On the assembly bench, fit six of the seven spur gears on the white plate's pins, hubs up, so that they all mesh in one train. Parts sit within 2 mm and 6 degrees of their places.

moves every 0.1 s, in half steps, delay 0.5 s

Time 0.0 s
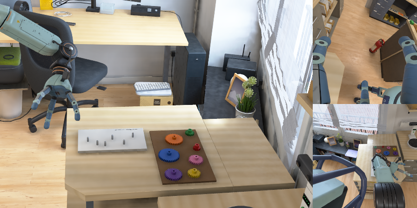C529 R426695567497553415401507508142t500418647i571541647m429541647e354619603

hold
R500494500
R500482500e500482500
R502466500e502464500
R504452500e500452500
R504446500500500500500e496452500
R500450500e498454500
R500456500e502454502
R502462500e504452502
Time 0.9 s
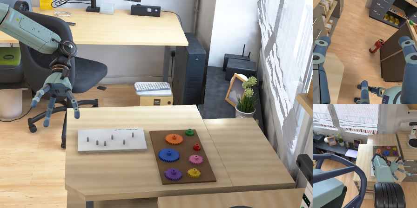C529 R426690567497553415401507508142t500418647i571541647m429541647e354615603

R502464500e506452501
R500466500e506452503
R498474500e508454503
R498492500e508470503
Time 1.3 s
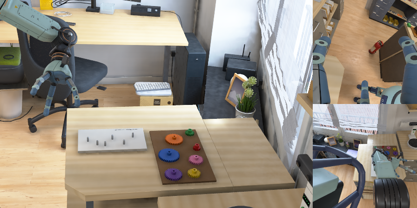C529 R427679567497553415401508508142t500418647i571541647m429541647e353605603

R498504500
hold
hold
hold
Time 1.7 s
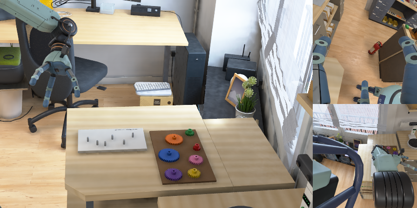C529 R427671567497553415401508508142t500418647i571541647m429541647e355594604

hold
B500501500
B500505500
B500509500
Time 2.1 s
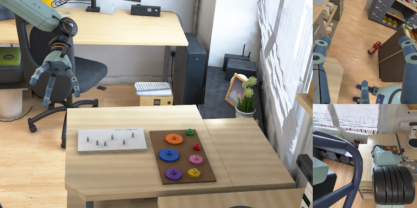C529 R426672567497553415401507508142t500418647i571541647m429541647e355593604

B500514500
B500518499
B500522499
B500525500
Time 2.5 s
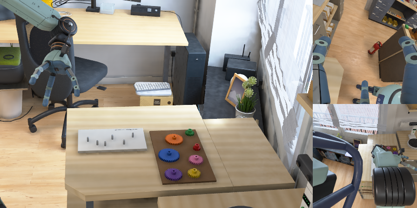C529 R427672567497553415401507508142t500418647i571541647m429541647e355593605

B499528500
B499530499
B499533499
B500535499
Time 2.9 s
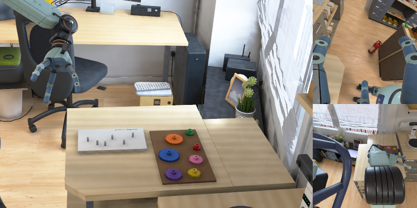C529 R427672575497553415401507508142t500418647i571541647m429541647e355593612

B500536499
B499537499
B499538499
B499537499
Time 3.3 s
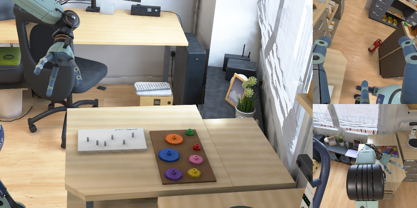C529 R426672588497553415401507509142t500418647i571541647m429541647e355593625

B500536500
B500535500
B500533499
B499531499
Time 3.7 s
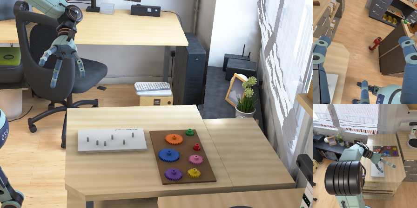C529 R426672604496553415401507509142t500418647i571541647m429541647e355593642

B499529499
B499525499
B500522500
B500518500
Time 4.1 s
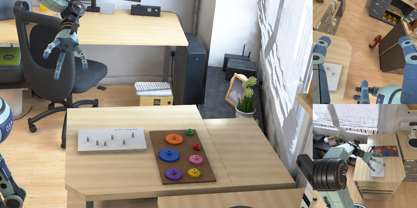C529 R427672620496553415401507509142t500418647i571541647m429541647e356593657

B500514500
B500510500
B500506500
hold
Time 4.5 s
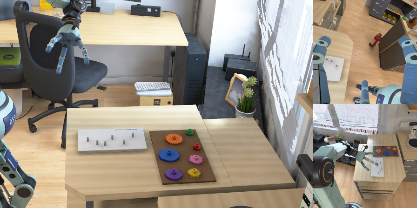C529 R426672631496553415401507509142t500418647i571541647m429541647e355593668

B500501498
B500503495
B500505492
B500508489
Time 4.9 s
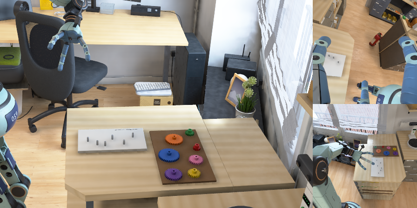C529 R426672636496553415401507509142t500418647i571541647m429541647e356593673

B500510487
B500511484
B500513482
B500515479
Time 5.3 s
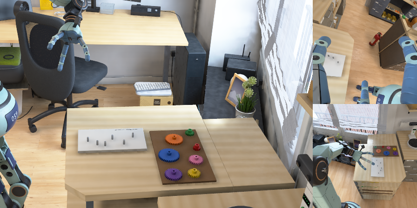C529 R426672635495553415401507511142t500418647i571541647m429541647e356593674

B500516477
B500518474
B500520471
B501521469
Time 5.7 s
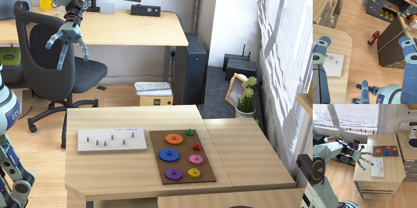C529 R425672636491553416401507515142t500418647i571541647m429541647e356593678

B501523467
B501525465
B501526462
B501528460
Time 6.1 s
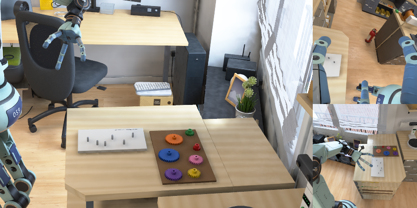C529 R422672637484553417403507523142t500418647i571541647m429541647e357593684

B500529458
B500530457
B501532454
B502532453
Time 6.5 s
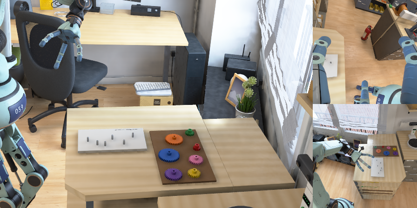C529 R419672638475553419406507533142t500418647i571541647m429541647e359593692

B502534451
B501535450
B501535449
B501536447
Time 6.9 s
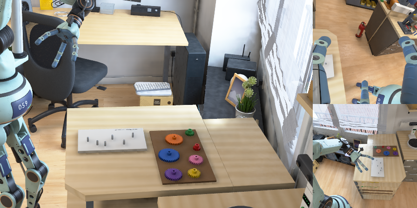C529 R415672641465553423411507546142t500418647i571541647m429541647e363593702

B502537447
R502500500 B502538445
B502539444
B501539444
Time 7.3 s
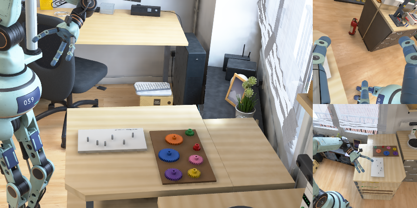C529 R411672644453553429419507559142t500418647i571541647m429541647e369593712

B501539444
B502540443
B502540442
B502540442
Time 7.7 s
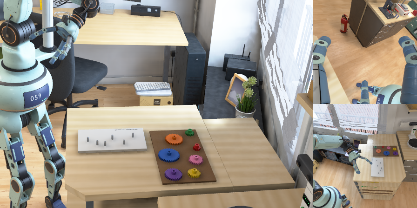C529 R407672648442553438430507571142t500418647i571541647m429541647e377593722

B502540442
B502541441
B502541442
B502540442
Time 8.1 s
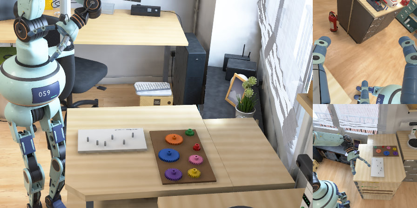C529 R404672653432553449444507582142t500418647i571541647m429541647e388593732

B502539443
B501539444
B501539445
B502538445
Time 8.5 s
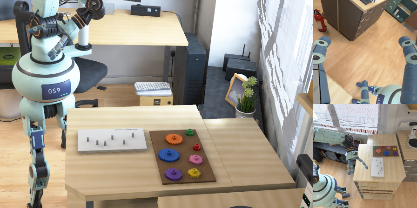C529 R402672659424553462459507591142t500418647i571541647m429541647e400593739

B502537446
B501536447
B501536448
B501535450
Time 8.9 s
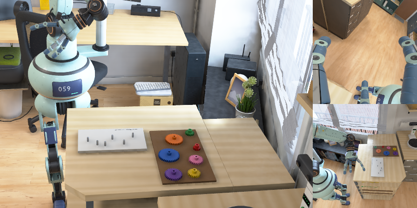C529 R401672664419553476476507597142t500418647i571541647m429541647e413593744

B502534451
B502533452
B501532454
B501531456
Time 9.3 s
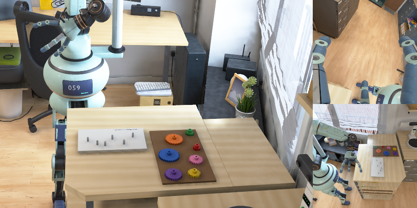C529 R401672670416553489492507599142t500418647i571541647m429541647e425593746

B501529458
B501528460
B500526462
B500525464
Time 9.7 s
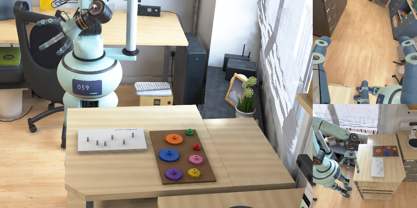C529 R401672674415553502507507600142t500418647i571541647m429541647e437593746

B501523466
B501522469
B500520471
B500518473
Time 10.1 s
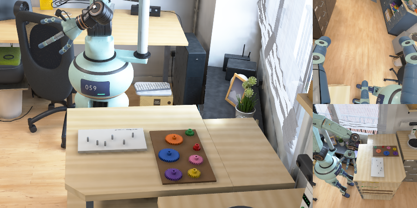C529 R403672678416553512519507598142t500418647i571541647m429541647e447593745

B500517475
B500515478
B500513481
B500512484
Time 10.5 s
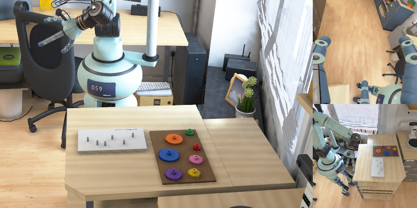C529 R404672681418553521529507596142t500418647i571541647m429541647e454593744

B500510487
B500508489
B500506491
B500503494
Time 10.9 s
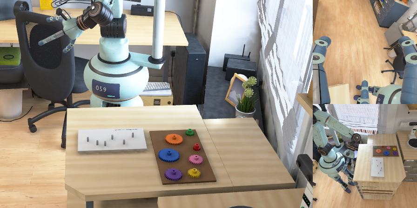C529 R405672684419553526535507593142t500418647i571541647m429541647e459593742

hold
hold
hold
hold
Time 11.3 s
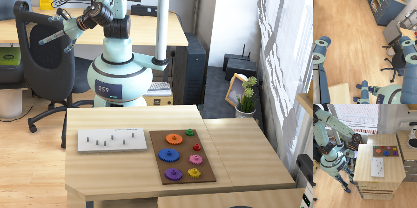C529 R405672685420553529538507592142t500418647i571541647m429541647e462593741

R502502498t500501500i499500500m501500500
R509508489494502499500t500512500i490494500m510494500
R518514480486506498500
R529524467477510496500t500510499i491495499m509495499
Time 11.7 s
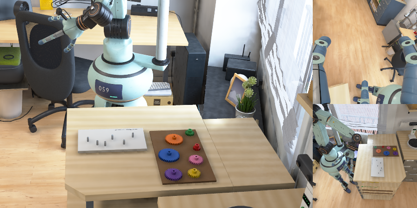C529 R405672685420553529539507592142t500418647i571541647m429541647e462593741

R539534455469514493500t500507499i491495499m509495499
R552542444463518492500t500506500i490495500m510495500
R563546437458522488500t500505500i490494500m510494500
R570550438458526486500t500506500i489494500m511494500
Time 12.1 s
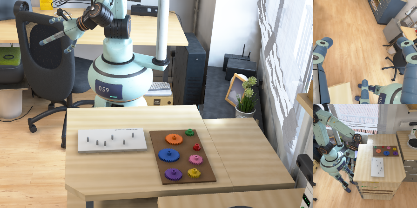C529 R407673683421555528541512591128t500428647i562536647m438536647e462593740

R574550440458528486500t500507500i490494500m510494500
R576548441460528486500t500508500i490494500m510494500
R580546443462530486500t500509500i490494500m510494500
R583546447464530484500t500509500i490494500m510494500
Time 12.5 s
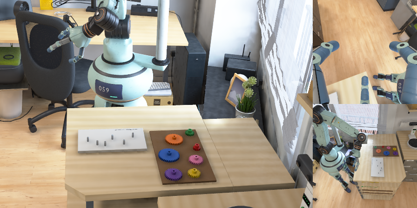C529 R418683671428566522554532578106t500436647i551530647m449530647e464596732

R585546448466532484500t500509500i490494500m510494500
R587544452468534483500t500511500i490494500m510494500
R588544454468534481500t500512500i489494500m511494500
R588542458470534481500t500512500i489494500m511494500
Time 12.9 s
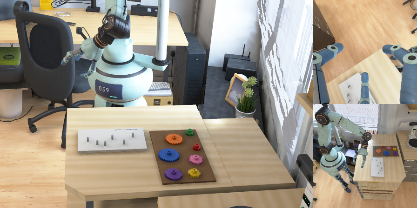C529 R435693658439577516572546552081t500446646i539523647m461523647e467600722

R592540460474536481500t500512500i494497500m506497500
R595538463476538481500t500512500i495497500m505497500
R597538465478538480500t500512500i497498500m503498500
R599538469478538480500t500505498i490494496m510494496
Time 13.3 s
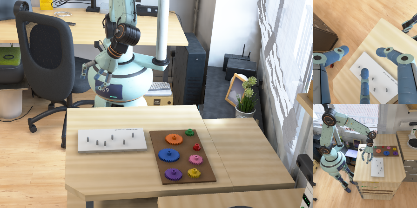C529 R455704647451587510586547520053t500459647i527516647m473516647e472604715

R598538473480540480500t500504500i499499500m501499500
R598536475483542478500t500507497i492495496m508495496
R600534477485540477500t500515494i485491491m515491491
R601534481486540479500t500500501i499500500m501500500
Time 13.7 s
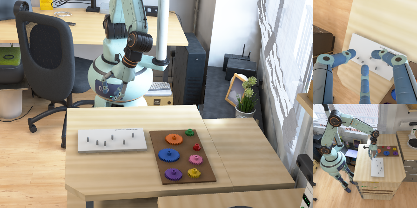C529 R476713638465593505592536486032t500474647i520512647m480512647e478609708

R603534483488542479500i508505504m491505504
R597530487492540479500i511507506
R589526490494538481500
R576522494494532483500
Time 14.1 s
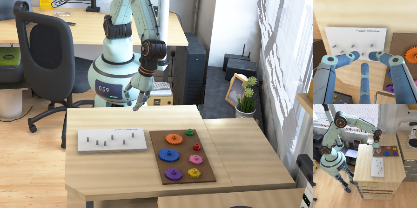C529 R498721633479598501587519455010t500484643i510506642m490506642e484615703

R564520497496528484500
R550514497497522488500
R536510498497514492500
R522506500499510494500
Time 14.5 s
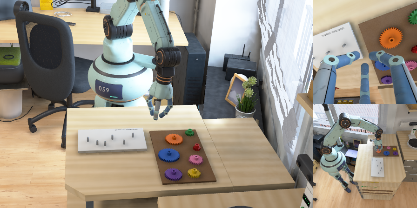C529 R519728629492600499570505429025t500479646i517510646m482510646e492621699

R510502499
R504500500
R502500500500500498500
hold
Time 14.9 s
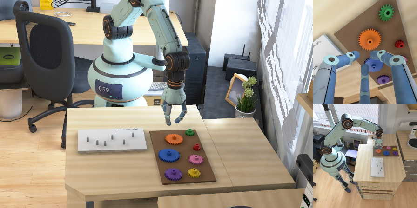C529 R531731629500600497558498418026t500479647i518511647m481511646e496624698

hold
R500514502
R502530504
R504544504
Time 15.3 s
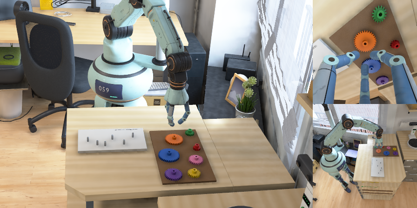C529 R533731629501600497556497417026t500479647i518511647m481511646e496625697

R506548503498498500500
R504544504
R502534502
R500520500
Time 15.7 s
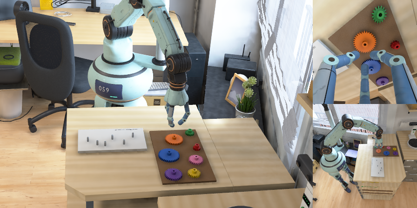C529 R533735629502600497556497417026t500479647i518511647m481511646e497626697

R500510500
hold
hold
hold
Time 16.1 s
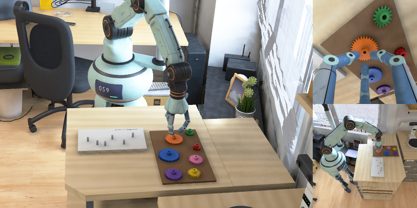C529 R534744630501600497556496417026t500479647i518511647m481511646e499630694

R500500500
R500504498
R500506498
R500508500
R500510500
R500512500
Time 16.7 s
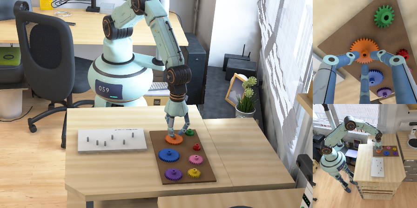C529 R534745630501600496556496417026t500479647i518511647m481511646e499631694

R500512500
R500512500
R500512500
R500512500
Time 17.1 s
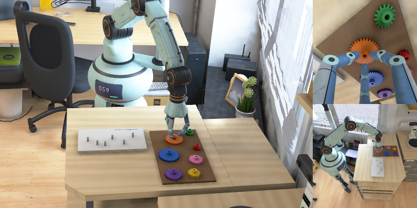C529 R534747630501600496556496417026t500479647i518511647m481511646e499632693

R500512500
R500500500
hold
hold
